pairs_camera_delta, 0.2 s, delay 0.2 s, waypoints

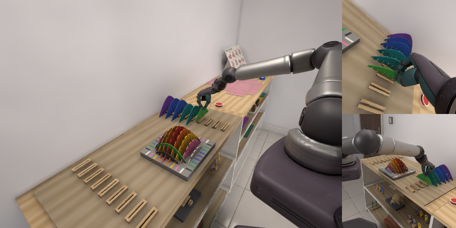R 182 -37 960, -1 86 51, -80 -31 52, 0, tips 15 39 124, 23 52 125, 7 53 125, -10 40 60, -21 40 54. Base. Camera 524, -5 -88 -48

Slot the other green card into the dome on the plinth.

position x=-10 y=+3 z=-15 rotation rx=+0.7 ry=+6.0 rz=+3.1 thumb thumb_x=+2 thumb_y=+15 thumb_z=-6 index index_x=-2 index_y=-9 index_z=-4 middle middle_x=-2 middle_y=-7 middle_z=-4 ring ring_x=+0 ring_y=+1 ring_z=-2 little little_x=+0 little_y=+0 little_z=-2 | base forward=-1 left=+0 turn_left=+0.0
